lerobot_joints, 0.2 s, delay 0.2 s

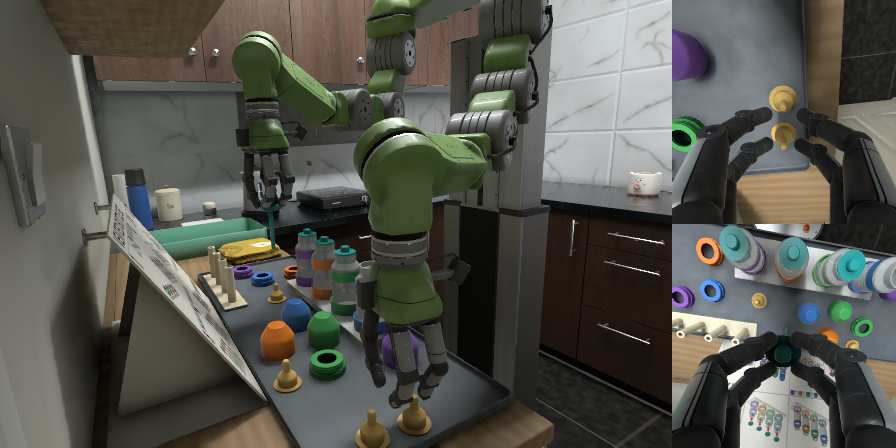R joints -27 24 54 34 121 146 49, 562 49 240, 0 0 -100, -17 99 0, 12, tips 19 -14 145, 18 15 146, -18 15 145, -18 -16 146. L joints 27 22 30 43 39 -116 -86, 553 434 70, 0 0 -100, 15 99 0, 24, tips 19 20 147, 18 -20 147, -18 -19 146, -18 20 146. Torso joints 838. Base. Camera 804 759 354, -46 -86 -22, -87 48 -5
{"right_j1.pos": -27.3, "right_j2.pos": 24.2, "right_j3.pos": 53.9, "right_j4.pos": 34.1, "right_j5.pos": 121.0, "right_j6.pos": 146.1, "right_j7.pos": 48.7, "right_grip.pos": 10, "right_thumb_x.pos": 19.2, "right_thumb_y.pos": -13.9, "right_thumb_z.pos": 145.2, "right_index_x.pos": 18.4, "right_index_y.pos": 14.5, "right_index_z.pos": 145.8, "right_middle_x.pos": -18.4, "right_middle_y.pos": 14.9, "right_middle_z.pos": 145.4, "right_ring_x.pos": -18.4, "right_ring_y.pos": -16.4, "right_ring_z.pos": 146.2, "left_j1.pos": 26.6, "left_j2.pos": 21.9, "left_j3.pos": 30.5, "left_j4.pos": 42.5, "left_j5.pos": 38.9, "left_j6.pos": -116.4, "left_j7.pos": -86.1, "left_grip.pos": 19, "left_thumb_x.pos": 18.5, "left_thumb_y.pos": 19.8, "left_thumb_z.pos": 146.8, "left_index_x.pos": 18.4, "left_index_y.pos": -19.9, "left_index_z.pos": 146.7, "left_middle_x.pos": -18.4, "left_middle_y.pos": -19.4, "left_middle_z.pos": 146.4, "left_ring_x.pos": -18.4, "left_ring_y.pos": 19.7, "left_ring_z.pos": 146.4, "t1.pos": 837.7, "forward.pos": 0.0, "left.pos": 0.0, "turn_left.pos": 0.0}

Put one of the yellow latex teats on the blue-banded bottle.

{"right_j1.pos": -40.4, "right_j2.pos": 26.1, "right_j3.pos": 49.6, "right_j4.pos": 37.1, "right_j5.pos": 120.2, "right_j6.pos": 147.9, "right_j7.pos": 58.9, "right_grip.pos": 0, "right_thumb_x.pos": 18.2, "right_thumb_y.pos": -9.4, "right_thumb_z.pos": 143.2, "right_index_x.pos": 18.4, "right_index_y.pos": 5.5, "right_index_z.pos": 141.8, "right_middle_x.pos": -18.4, "right_middle_y.pos": 6.4, "right_middle_z.pos": 142.4, "right_ring_x.pos": -18.4, "right_ring_y.pos": -5.9, "right_ring_z.pos": 142.2, "left_j1.pos": 26.5, "left_j2.pos": 21.9, "left_j3.pos": 30.4, "left_j4.pos": 42.5, "left_j5.pos": 38.9, "left_j6.pos": -116.3, "left_j7.pos": -86.1, "left_grip.pos": 19, "left_thumb_x.pos": 18.5, "left_thumb_y.pos": 19.8, "left_thumb_z.pos": 146.8, "left_index_x.pos": 18.4, "left_index_y.pos": -20.3, "left_index_z.pos": 146.8, "left_middle_x.pos": -18.4, "left_middle_y.pos": -19.7, "left_middle_z.pos": 146.5, "left_ring_x.pos": -18.4, "left_ring_y.pos": 20.4, "left_ring_z.pos": 146.7, "t1.pos": 837.7, "forward.pos": 0.2, "left.pos": 0.0, "turn_left.pos": 0.0}
